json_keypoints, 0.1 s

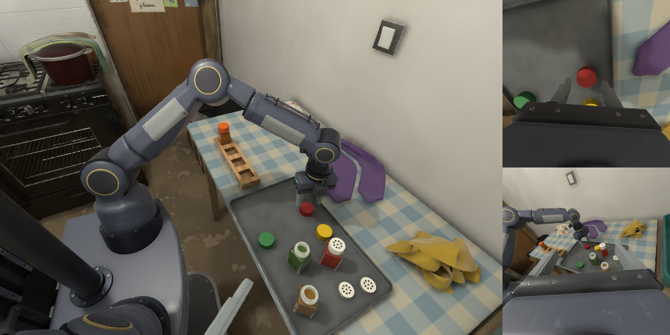R 319 -266 1166, 71 64 -28, 60 -76 -24, 110. L 579 55 878, 0 0 -100, 99 -13 0, 56. Base. Camera 264 -300 1453, 23 67 -70, 95 -32 1
{"right": {"points": [233.7, -342.9, 1199.7, 280.4, -215.9, 1182.0, 358.0, -315.3, 1150.6]}, "left": {"points": [579.6, 54.7, 998.4, 617.4, 50.1, 878.3, 541.5, 59.8, 878.4]}, "base": [0.0, 0.0, 0.000]}

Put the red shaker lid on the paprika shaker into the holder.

{"right": {"points": [233.5, -342.9, 1199.6, 280.2, -215.9, 1182.0, 357.9, -315.3, 1150.6]}, "left": {"points": [580.2, 54.3, 982.7, 618.1, 49.6, 862.7, 542.2, 59.4, 862.7]}, "base": [-0.2, 0.0, 0.000]}
